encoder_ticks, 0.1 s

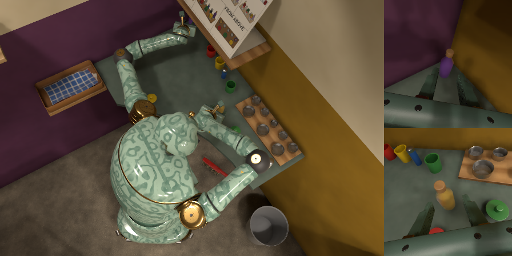R joints 126 -4 -97 112 -151 91 71, 464 150 100, 65 34 -67, 47 -88 1, 54. L joints 79 87 -56 100 59 -82 -89, 567 656 136, 57 65 -50, 74 -67 -2, 35. Torso joints 181. Base. Camera -15 -384 1451, 22 34 -91, 88 -47 3
3482,2001,939,3328,330,3086,2853,54,2948,3042,1413,3185,2722,1117,1030,35,181,0,0,2048

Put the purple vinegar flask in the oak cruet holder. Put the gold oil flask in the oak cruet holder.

3475,1993,933,3318,317,3079,2856,54,2950,3007,1419,3119,2682,1131,1020,35,181,0,0,2048
